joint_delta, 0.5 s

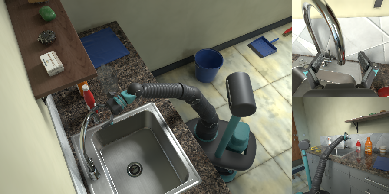R joints -39 20 43 26 40 -23, 584 509 1140, 56 81 -17, 82 -57 0, 96. Torso joints 137. Camera 131 1019 2213, 21 -54 -82, -95 -32 -3

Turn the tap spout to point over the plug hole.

R501507486496509504456
